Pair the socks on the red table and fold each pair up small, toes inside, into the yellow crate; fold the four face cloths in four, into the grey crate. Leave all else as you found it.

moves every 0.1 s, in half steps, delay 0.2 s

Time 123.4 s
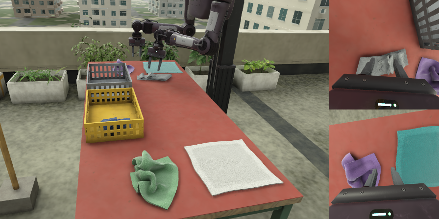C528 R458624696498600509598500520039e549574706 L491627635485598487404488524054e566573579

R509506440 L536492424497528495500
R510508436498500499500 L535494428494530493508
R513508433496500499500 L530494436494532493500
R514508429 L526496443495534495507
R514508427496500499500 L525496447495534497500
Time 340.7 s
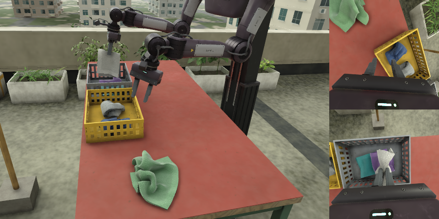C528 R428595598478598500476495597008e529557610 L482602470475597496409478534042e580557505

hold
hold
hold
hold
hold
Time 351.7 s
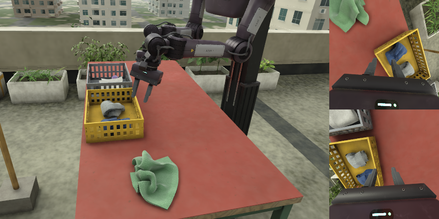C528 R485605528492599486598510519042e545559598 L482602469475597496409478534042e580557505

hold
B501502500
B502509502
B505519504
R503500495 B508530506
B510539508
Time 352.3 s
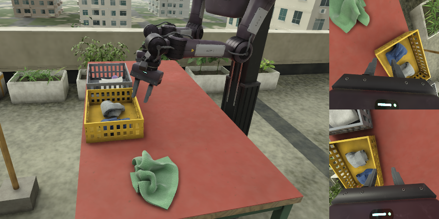C528 R485605526493599485598510519042e545559597 L483602468475597495408478534042e581557503

B512546510
B514551512
B514555512
B515558512
B515558512
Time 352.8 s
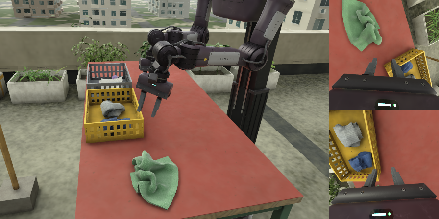C528 R491605500493599485597510522042e549559573 L490602441475597495407478530042e587557480

B515556513
B513553512
B512549511
B511543509
B510535508
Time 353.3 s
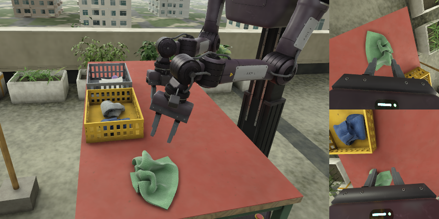C528 R503605460494599485596510527042e556559539 L505602401475597494406478526042e598557448

B507525505
B504515503
B501506501
hold
hold
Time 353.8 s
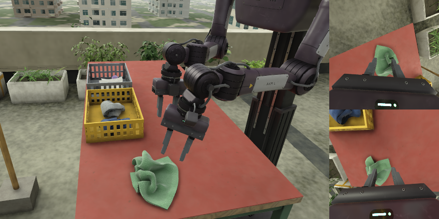C528 R508605443494599485595510529042e560559521 L512602384475597493405478523042e605557431

hold
hold
hold
hold
hold
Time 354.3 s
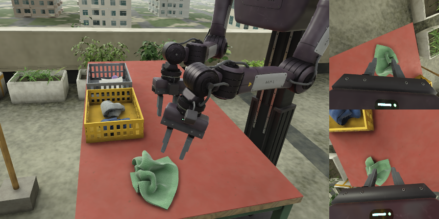C528 R508605444494599485595510529042e560559520 L511602385476597493405478524042e605557431

hold
hold
R500506502e499508494 L500506502e495506497
R500522500e499522494 L500522500e495522497
R502536500e501536494 L502536500e495536497
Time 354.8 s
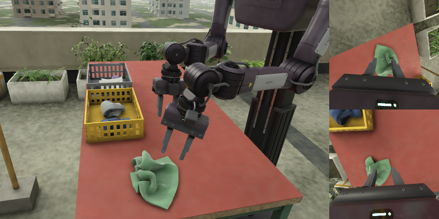C528 R508605443494599485595510529042e560559520 L512602385475597493405478524042e605557431

R502546501e504540493 L502546501e498540499
R500552502e510540491 L502550501e498540499
R500544502e505540495 L501544504e497538497
R503536503e499540496 L501538504e495538497
R503536503e499538496 L502536501e495538497
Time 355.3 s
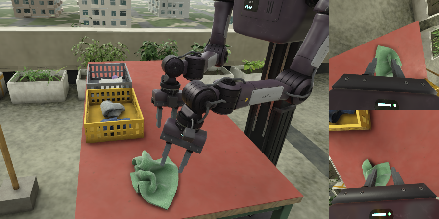C528 R508617443494599485595510529042e562568519 L512614385476597493405478524042e605566431

R500538502e499538496 L502536501e495538497
R500538502e499538496 L500538502e495538497
R502536501e497538497 L500536502e495538497
R502528501e491538498 L500528502e496538499
R500514502e488530501 L502514501e494528499
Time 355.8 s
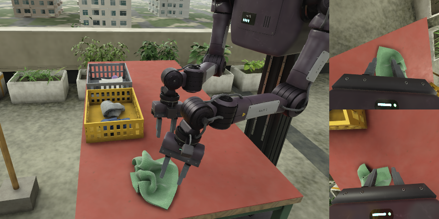C528 R508628443494599485595510529042e562579519 L511625385476597493405478524042e605578431

hold
hold
hold
hold
L500502500
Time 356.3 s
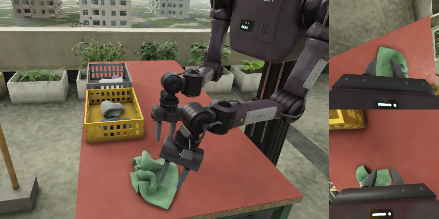C528 R508631443494599485595510529042e560586520 L512628385476597493405478524042e605584431

L496506499501502496500
L491512496504506489500
L485522495504510483500
L480528494505512478500
L485526495507512476500
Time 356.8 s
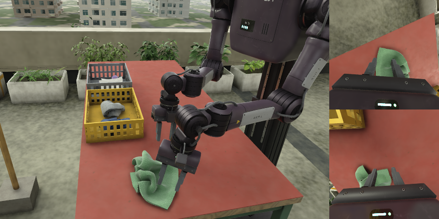C528 R508631443494599485595510529042e560585520 L510631384481598495405483526042e602582429

L491524498507510476500
L496530501505508485500
L496534501503506493500
L499530504
L499522504
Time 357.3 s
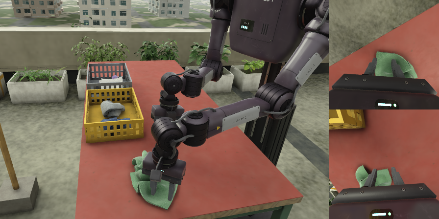C528 R508631443494599485595510529042e560585520 L506640383500600502406499535042e589574421

hold
L500502502
hold
L502498501
L502496501500500498497
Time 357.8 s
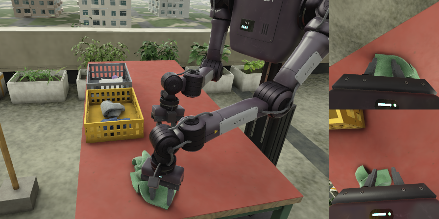C528 R508631443494599485595510529042e560585520 L506644383500600502406500535042e587573420

L502498501
L502500501
L502502501
L502504501
L500504502
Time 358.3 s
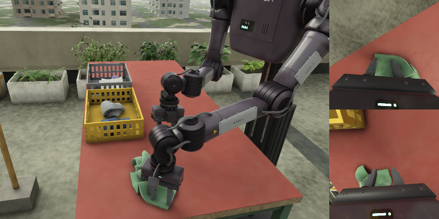C528 R508631443494599485595510529042e560585520 L506644383501600502406501535039e587573420

L500504502
L502504501
L502504501500500500503
L502506501
hold
hold
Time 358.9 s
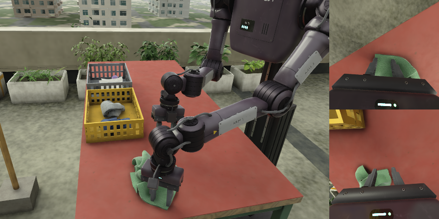C528 R508631443494599485595510529042e560585520 L506645383501600502406500535039e586572419

hold
hold
L503506503500500500490
L503506503500500500490
L503506503500500500490
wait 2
L505506503500500500504
L505506503500500500497
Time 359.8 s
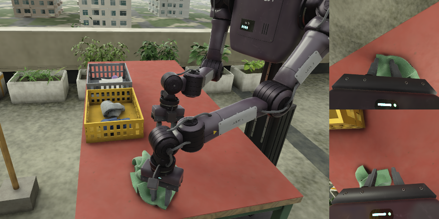C528 R508631443494599485595510529042e560585520 L506645383501600502406500535032e586572419

hold
hold
hold
hold
hold
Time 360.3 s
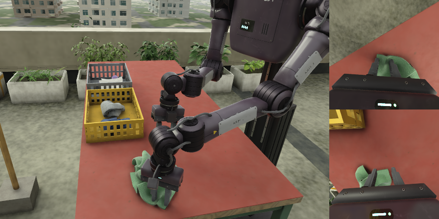C528 R508631443494599485595510529042e560585520 L506645383500600502406500535029e586572419

L505506503500500500492
hold
hold
L505506503500500498503
L505506503500500498495
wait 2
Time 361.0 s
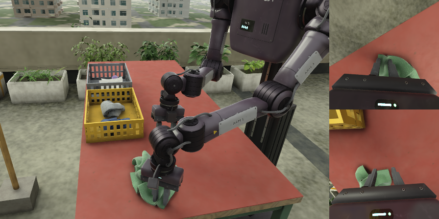C528 R508631443494599485595510529042e560585520 L506645383500600501406500535021e587572419

hold
L505506503500500500490
hold
L505506503502500500504
hold
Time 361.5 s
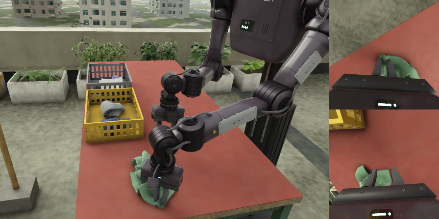C528 R508631443494599485595510529042e560585520 L505645383500600501406500535014e587573419

L505506503500500500497
hold
hold
hold
hold
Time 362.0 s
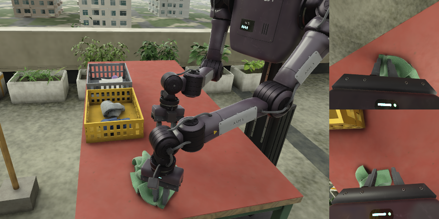C528 R508631443494599485595510529042e560585520 L506645383500600501406500535018e587573420

hold
L505504503500500498495
L505506505
hold
hold
hold
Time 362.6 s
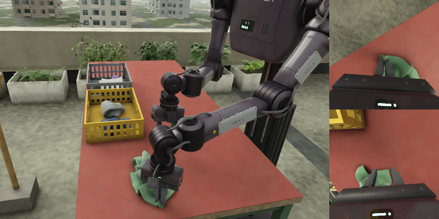C528 R508631443494599485595510529042e560585520 L506645383501600501407500535006e587573420

L507506504502500500490
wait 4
L505508505
hold
hold
hold
L509496504
L513484503501496498500
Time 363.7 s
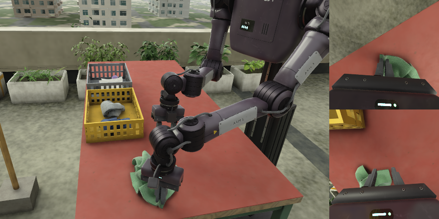C528 R508631443494599485595510529042e560585520 L506645384500600501407500536004e587573420

L515474501502488500500
R502498501 L520470499500480500500
L530470497500472500500
L538472495500468500500
L540478497500466500500
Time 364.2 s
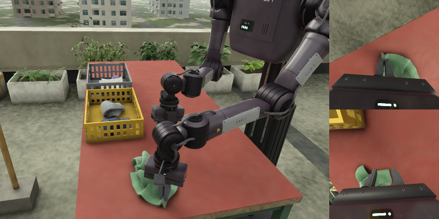C528 R508631443494599485595510529042e560586520 L509640383501600502404500528004e590575421

L543482500500466498500
L542484503500466498500
L541488507500466500500
L539490509500468500500
L539492509500468500500
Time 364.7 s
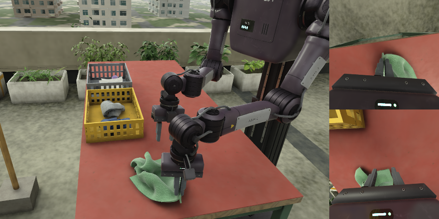C528 R508631443494599485595510529042e560585520 L519635383500600502400500496004e599580425

L541494509500466500500
L542496511500466498500
L542496513500466500500
L542498515500466500500
L544498521502466500500
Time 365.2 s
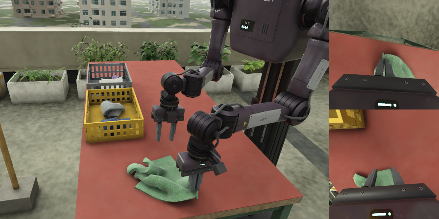C528 R508631443494599485595510529042e560585520 L530633385500600502406501465004e609584429

L540498522502468500500
L531498519500474500500
L522500515500482500500
L512500507500490500500
hold
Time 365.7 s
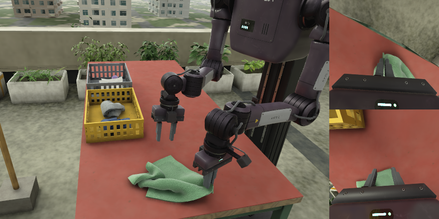C528 R508631443494599485595510529042e560585520 L540633389499600503419501441004e619586433

hold
hold
hold
R501498504 L499498504 B500500501
R498498509500502500500 L496498507 B500500504
R495500513500504500500 L490498509500502500500 B500500507
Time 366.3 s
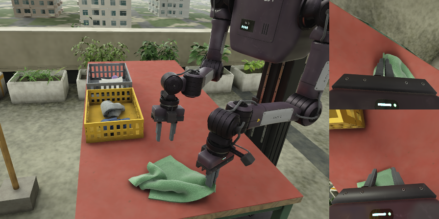C528 R508631443494599485595510529042e560585520 L542633390498600503423501436004e621587433

R494500518500504500500 L486500511500504500500 B500500510
R492498520500504500500 L481500515500504502500 B500500513
R489498525500506500500 L477498518500504502500 B500500516
R488500527500508500500 L476496520500506500500 B500500518
R488500529500508500500 L474498520500508500500 B500500520
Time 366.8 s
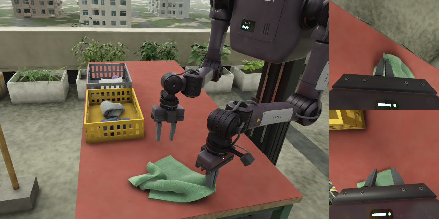C528 R508631443494599485595510529042e559586520 L542633390498600503423501436004e621586433

R487498532500508500500 L472498521500508500500 B500500521
R485498534500508500500 L470498523500508500500 B500500521
R485498534500508500500 L469498524500508500500 B500500521
R487500532500508500500 L468498522500506502500 B500500522
R486498530500508500500 L472500521500506502500 B500500521
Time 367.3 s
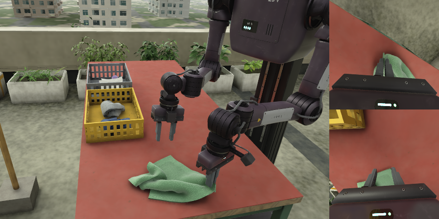C528 R508631443494599485595510529042e558586521 L543633390499600503423501436004e621586433

R488498529500508500500 L474498520498508500500 B500500519
R490500527500508502500 L476498520498506500500 B500500517
R491500523500506502500 L481498517500504500500 B500500516
R492498518500504500500 L485498514500504500500 B500500513
R495498515500504500500 L488498509500504500500 B500500510
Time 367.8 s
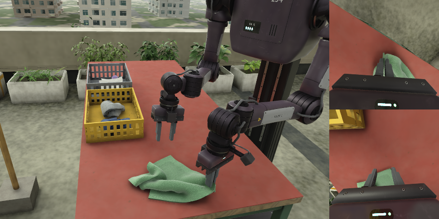C528 R508631443494599485595510529042e557587522 L542633390498600503423500436004e621585434

R496500511500504500500 L491498506 B500500507
L497498505
R500498502
hold
hold
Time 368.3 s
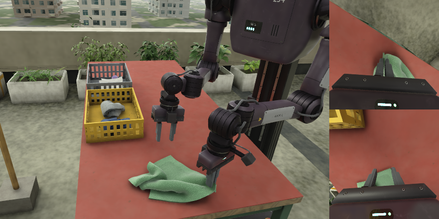C528 R508631443494599485595510529042e556587521 L543633390498600503423501436004e621584434

hold
hold
R501498496500496500500
R502498489502492500500
R504500483503486497500e497500486
R505500478505480497500e502500483
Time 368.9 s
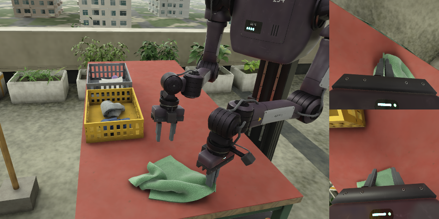C528 R508631442494599485594510531042e556587521 L543633390498600503423501436004e621584434

R507498476505478497500e499498480
R508498473507476496500e497498476
R509500477507474496500e497498476
R510500481508474498500e497496478
R509498486508478498500e497496480
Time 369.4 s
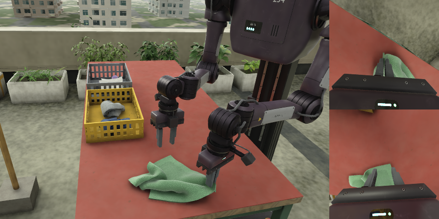C528 R509631436500600491586504550042e555587517 L543633390498600503423501436004e621584434

R508500492506482499500e498498482
R507498494504486499500e499498486
hold
R502498500500498500500
hold
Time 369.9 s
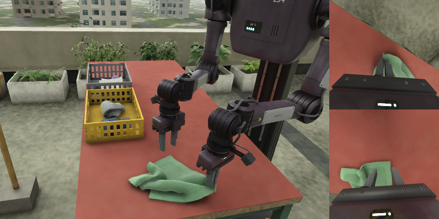C528 R511631432502600497576500565042e554586513 L543633390498600503423501436004e621584434

L500498502
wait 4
R502500501
hold
hold
R502500500
R502506500
R503514497
R505524495
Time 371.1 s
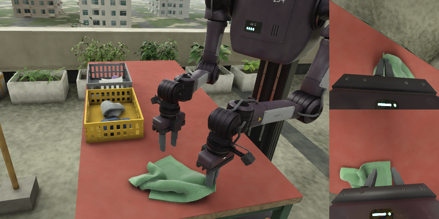C528 R511632432502600497576500565042e554586512 L542633390498600503423501436004e621584434

R504532493
R505536495
R505534495
R503528495
R503520497
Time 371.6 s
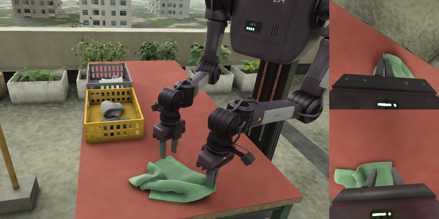C528 R512639430503600497576500565042e555586511 L542633390498600503423501436004e621584434

hold
hold
hold
R500500502
R500502500
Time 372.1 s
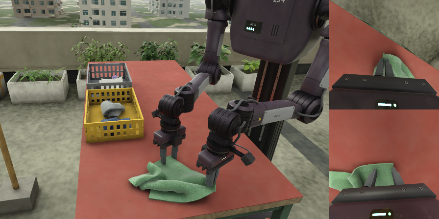C528 R513644430502600497576500565042e556586510 L543633390498600503423501436004e621584434

R500504500
hold
R502502501
R502502501
R502504501
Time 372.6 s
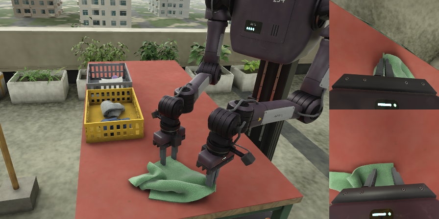C528 R512644429502600497576500565042e556586510 L543633390498600503423501436004e621584434

R502506501
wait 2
R502506501
hold
R502506501502500500490
R502508501502500500490
R502506501500500500490
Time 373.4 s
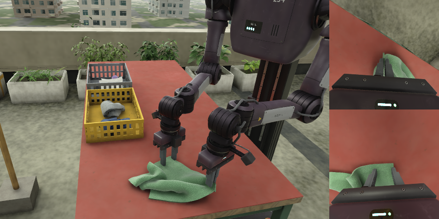C528 R512645429502600497576500565042e555586510 L543633391498600503423501436004e621584434

hold
hold
R503506503500500500504
R503508503500500500497
hold
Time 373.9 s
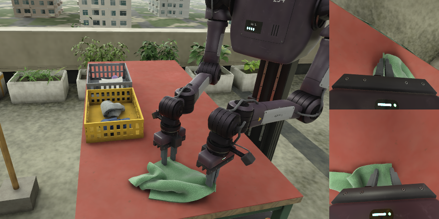C528 R512645429502600497576500565032e555586510 L543633390498600503423501436004e621584434

hold
hold
hold
hold
R503508503501500498491
hold
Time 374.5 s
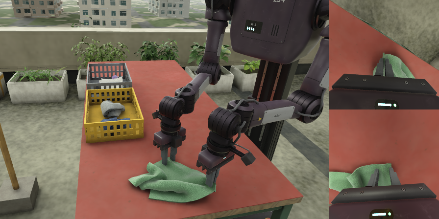C528 R512645429501600497576501565029e555586510 L543633390498600503423501436004e621584434

R503508503500500500503
hold
R503506503502500500496
hold
hold
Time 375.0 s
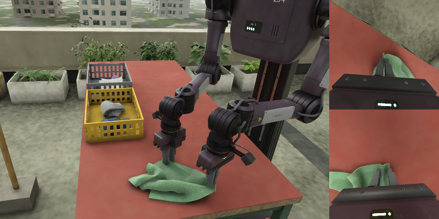C528 R512645429501600497576501565020e555586510 L543633390498600503423501436004e621584434

hold
R503506503500500498491
hold
R503506503500500500503
hold
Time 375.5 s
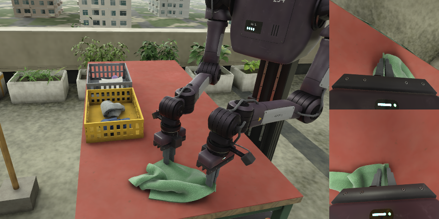C528 R512645429502600498576500565015e555586510 L543633390498600503423501436004e621584434

R503508503502500500496
hold
R503506503
hold
hold
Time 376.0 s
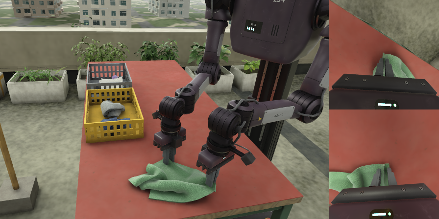C528 R513645429502600498576500565017e555586510 L543632391498600503423501436004e621584434

hold
R503506503500500498495
hold
hold
hold
